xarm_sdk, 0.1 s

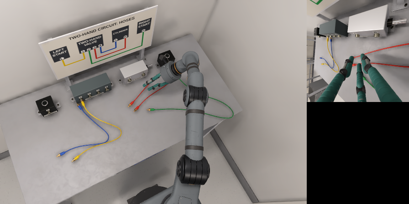R 676 -198 108, 22 58 -79, 75 -61 -25, 28. Camera 175 185 1326, 30 -27 -91, -46 -88 11
arm.set_servo_cartesian([675.7, -197.5, 108.5, -162.7, -34.7, 40.6])
arm.set_gripper_position(184)

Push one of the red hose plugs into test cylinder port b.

arm.set_servo_cartesian([669.9, -171.1, 103.3, -164.4, -34.1, 50.9])
